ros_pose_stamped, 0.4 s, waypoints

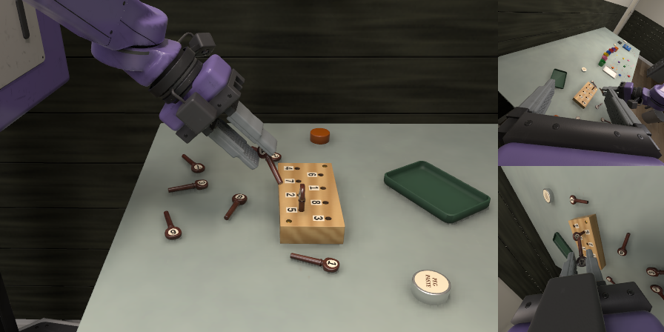R 484 -34 885, 70 10 -71, -71 0 -70, 21. L 521 217 1072, 50 -75 -44, -76 -62 18, 94. Camera 585 -621 1202, -16 85 -50, 98 18 -1
right_pose: {position: {x: 0.4837, y: -0.0337, z: 0.8847}, orientation: {x: -0.668, y: 0.639, z: -0.235, w: 0.301}}
right_gripper: {position: 0.0208}
left_pose: {position: {x: 0.5211, y: 0.2168, z: 1.0723}, orientation: {x: 0.786, y: -0.322, z: 0.438, w: 0.295}}
left_gripper: {position: 0.0940}

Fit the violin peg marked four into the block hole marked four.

right_pose: {position: {x: 0.4994, y: 0.0205, z: 0.8792}, orientation: {x: -0.325, y: 0.859, z: -0.083, w: 0.387}}
right_gripper: {position: 0.0000}
left_pose: {position: {x: 0.5209, y: 0.2169, z: 1.0725}, orientation: {x: 0.786, y: -0.322, z: 0.438, w: 0.295}}
